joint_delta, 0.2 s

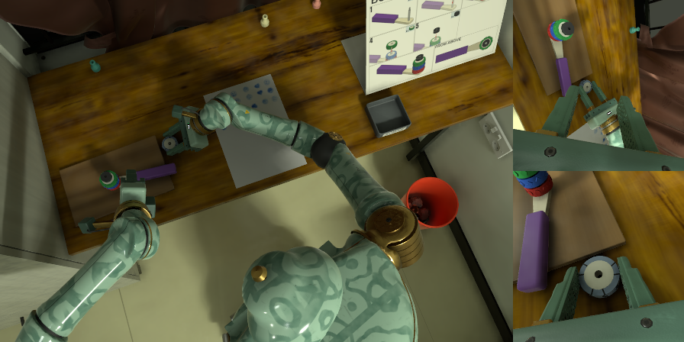R joints 63 18 -48 72 -125 67 -54, 652 -22 18, 31 70 -64, 91 -42 -1, 45. L joints 125 44 -94 126 -136 86 -70, 530 118 258, 68 -20 -71, 49 -59 64, 45. Torso joints 250. Base. Camera 167 58 1223, 22 -17 -96, -63 -78 0

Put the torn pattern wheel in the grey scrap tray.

R502509505523493511515489 L499500500500499500501500 B500500500
